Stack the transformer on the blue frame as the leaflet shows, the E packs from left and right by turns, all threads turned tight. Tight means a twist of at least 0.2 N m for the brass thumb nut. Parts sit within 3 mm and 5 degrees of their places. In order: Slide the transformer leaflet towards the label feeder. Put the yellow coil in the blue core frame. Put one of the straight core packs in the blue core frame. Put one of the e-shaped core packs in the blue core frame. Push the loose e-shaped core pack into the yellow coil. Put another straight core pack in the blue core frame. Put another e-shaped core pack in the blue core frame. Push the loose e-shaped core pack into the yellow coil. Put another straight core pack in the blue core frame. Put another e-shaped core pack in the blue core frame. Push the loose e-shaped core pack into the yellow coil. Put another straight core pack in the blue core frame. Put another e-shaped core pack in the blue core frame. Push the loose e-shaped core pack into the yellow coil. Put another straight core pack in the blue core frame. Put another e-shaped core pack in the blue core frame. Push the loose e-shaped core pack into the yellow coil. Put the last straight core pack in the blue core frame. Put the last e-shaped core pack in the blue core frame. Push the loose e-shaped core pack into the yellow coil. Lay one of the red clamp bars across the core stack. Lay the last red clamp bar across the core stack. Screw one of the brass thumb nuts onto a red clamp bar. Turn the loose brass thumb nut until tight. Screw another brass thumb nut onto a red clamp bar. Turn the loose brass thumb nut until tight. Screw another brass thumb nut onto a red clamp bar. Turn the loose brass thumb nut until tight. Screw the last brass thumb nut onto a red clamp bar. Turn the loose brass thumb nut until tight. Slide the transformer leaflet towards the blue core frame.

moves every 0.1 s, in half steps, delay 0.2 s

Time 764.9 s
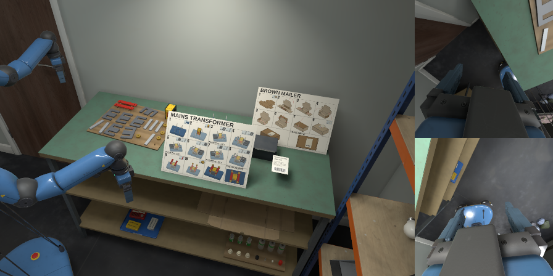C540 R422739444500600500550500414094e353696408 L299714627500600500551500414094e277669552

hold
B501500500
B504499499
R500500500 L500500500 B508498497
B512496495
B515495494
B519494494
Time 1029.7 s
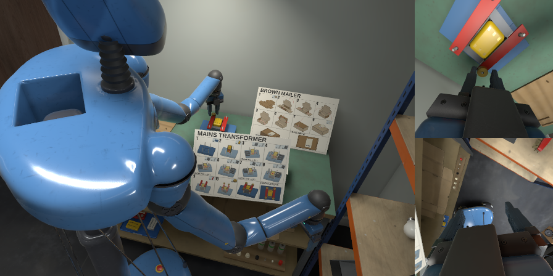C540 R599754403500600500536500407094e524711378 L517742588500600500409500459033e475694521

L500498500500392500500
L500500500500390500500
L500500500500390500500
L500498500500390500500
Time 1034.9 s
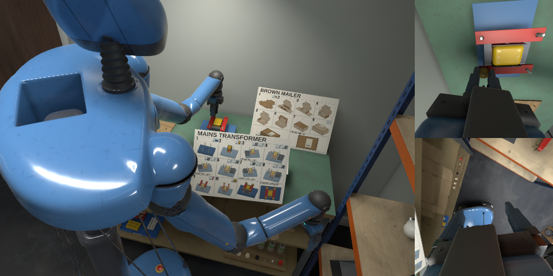C540 R599754403500600500536500407094e524711378 L518742588500600500444500417022e475694521

L494496501502608502511
L494496501502610500500
L494496503500594500500
L496496500500518500500
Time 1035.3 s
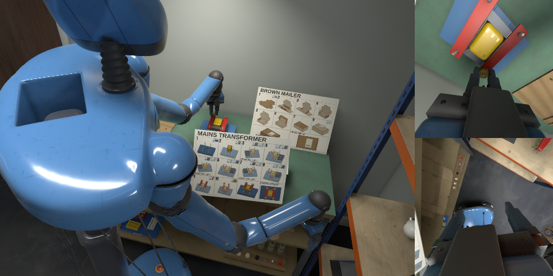C540 R599754403500600500536500407094e524711378 L518742588500600500401500485022e475694521

L500500500500434500500
L502502498500398500500
L502500500500390502500
L500500500500390502500
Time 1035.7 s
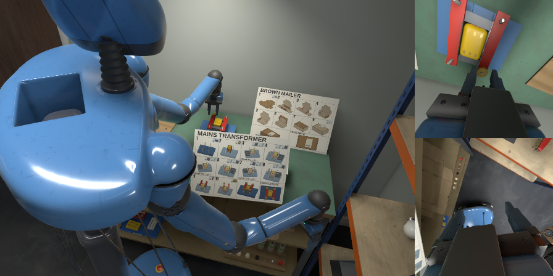C540 R599754403500600500537500407094e524711378 L517742588500600500400500510033e475694521

L500498500500390500500
L498498498500390500500
L498498500500392500500
L500500500500392500500
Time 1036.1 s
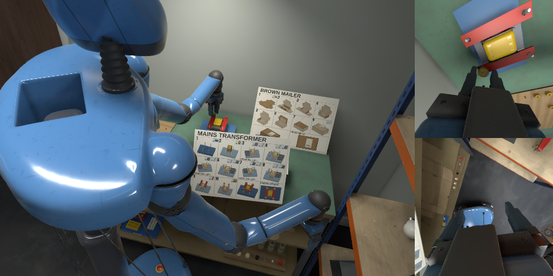C540 R599754403500600500536500407094e524711378 L517742588500600500433500426033e475694521

L500500500500390500500
L500500500500390500500
L500500500500390500500
L500498498500392500500
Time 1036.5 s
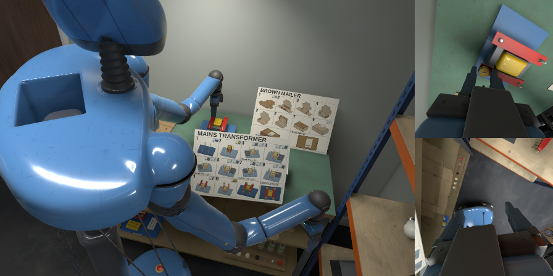C540 R599754403500600500536500407094e524711378 L517742588500600500510500400033e475694521

L500498498500390500500
L500500500500390500500
L500500500500390500500
L498498500500390500500
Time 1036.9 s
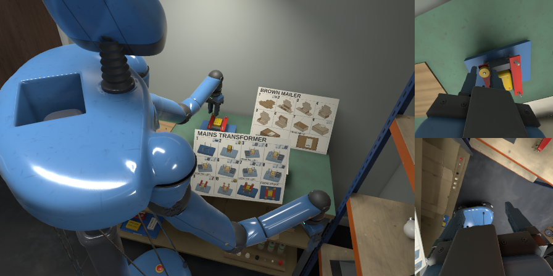C540 R599754403500600500536500407094e524711378 L517742588500600500580500441033e475694521

L498498500500392500500
L500500500500392500500
L500500500500390500500
L500498498500390500500
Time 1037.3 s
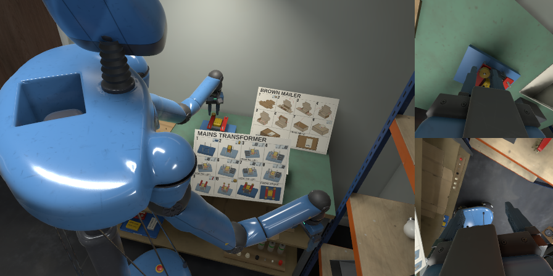C540 R599754403500600500536500407094e524711378 L517742588500600500598500520033e475694521

L500498500500390500500
L500500500500390500500
L500500500500390500467
L500500500500392500500
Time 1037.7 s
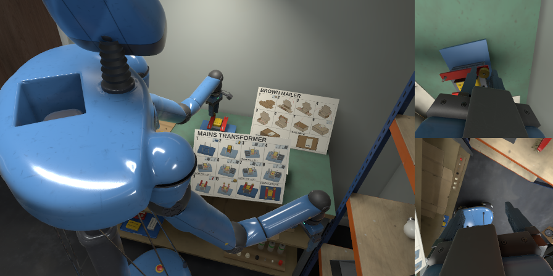C540 R599754403500600500536500407094e524711378 L517742588500600500551500586033e475694521

L500500500500406500500
L498498500500482500500
L498498498500564500500
L498498500502600500500
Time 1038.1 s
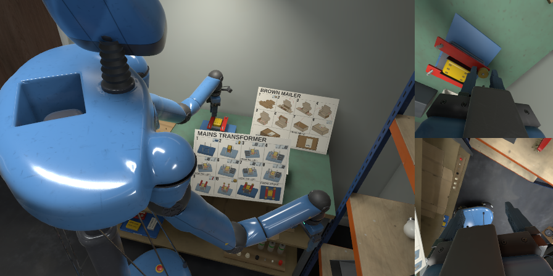C540 R599754403500600500536500407094e524711378 L517742588500600500482500598033e475694521

L498498500502608500500
L498498500500608500500
L498498498500606500500
L498498498500608500500
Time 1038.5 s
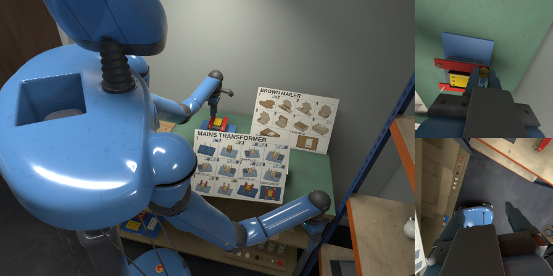C540 R599754403500600500536500407094e524711378 L517742588500600500537500593023e475694521

L498498498500608500500
L498498496500606500500
L498498496500606500500
L496498497500608500500
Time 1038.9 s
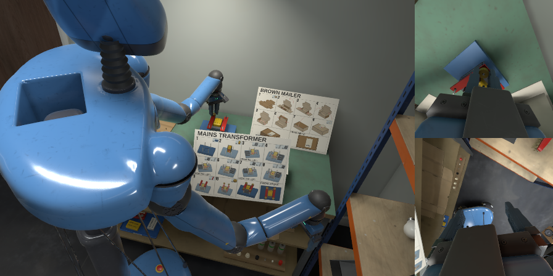C540 R599754403500600500536500407094e524711378 L518742588500600500593500537023e475694521

L496498497500608502500
L496498499500608502500
L496498499500608502500
L496498499500608500500
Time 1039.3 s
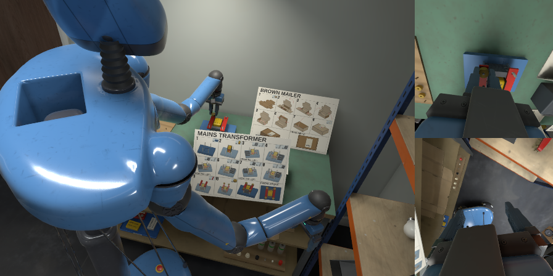C540 R599754403500600500536500407094e524711378 L518742588501600500591500458022e475694521

L496498499500608500500
L496498500500608502500
L496498500500608502500
L498498500500610500500
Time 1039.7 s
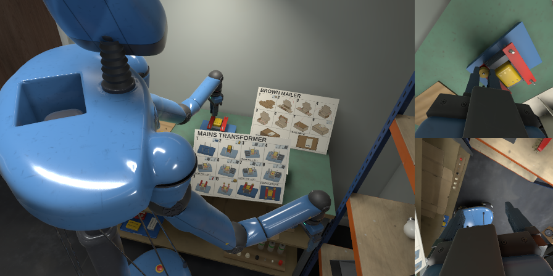C540 R599754403500600500536500407094e524711378 L518742588501600500532500405022e475694521

L498498500500610500500
L500498498500608500500
L500500498500608500500
L500500496500610500500
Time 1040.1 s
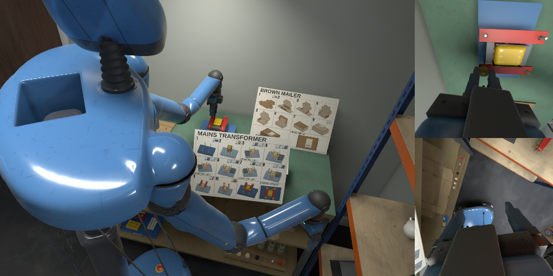C540 R599754403500600500536500407094e524711378 L517742588500600500452500412022e475694521

L500500496500604500500
L498500496500564500500
L498500496500522500500
hold
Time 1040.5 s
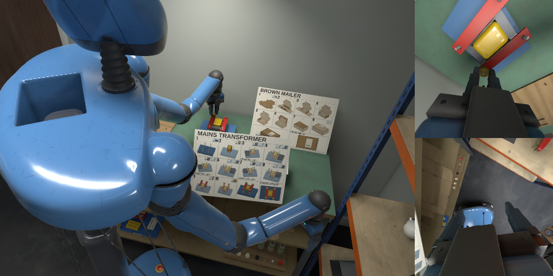C540 R599754403500600500536500407094e524711378 L518742588500600500404500473023e475694521

hold
L496500499498502500510
hold
hold
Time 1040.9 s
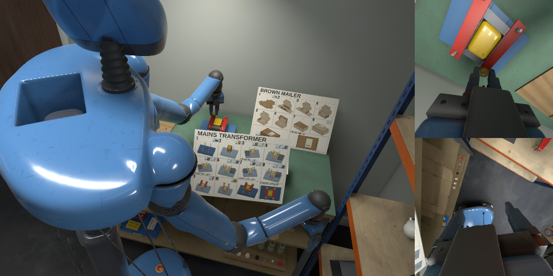C540 R599754403500600500536500407094e524711378 L518742588501600501402501482022e475694521

hold
L498498498
hold
hold
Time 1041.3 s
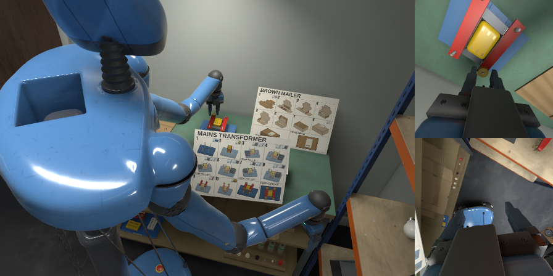C540 R599754403500600500536500407094e524711378 L517742588500600500402500482032e475694521

hold
hold
hold
L500500500
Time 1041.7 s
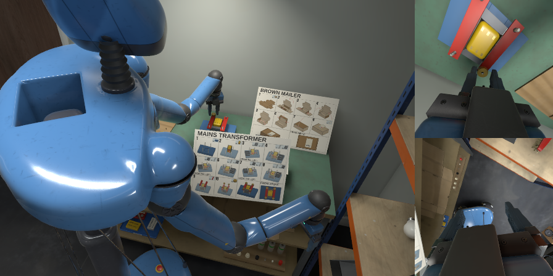C540 R599754403500600500536500407094e524711378 L517742588500600500402500482032e475694521

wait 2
R500498500
R500490500e500492500 L500490500e502492500
R500478500e500478500 L500476500e502478500
R500462500e500464500 L500462500e502464500
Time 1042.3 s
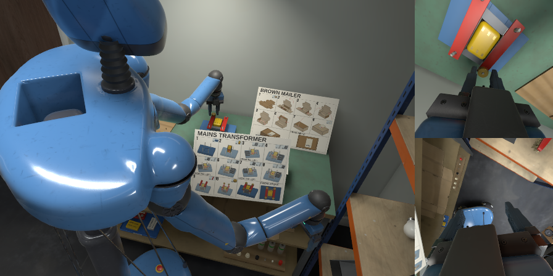C540 R599754403500600500536500407094e524711378 L517742588500600500402500482032e475694521

R498452498e500458500 L500452498e502458500
R498448498e502456500 L498448498e502456500
R500454500e500458500 L498452500e500458500
R500460500e500460500 L500460500e500460500
